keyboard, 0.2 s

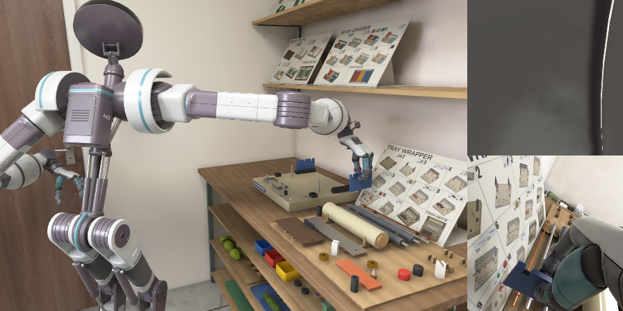R 518 419 1321, 7 100 2, 34 -1 -94, 2, tips 21 45 153, 30 67 155, 6 69 154. L -773 553 1471, 17 89 -43, -98 19 2, 93, tips 21 -1 153, 30 -115 154, 6 -115 154. Base. Camera 1397, -1 24 97, 100 2 0

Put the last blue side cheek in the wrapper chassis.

R> a13 f2 w50 x2
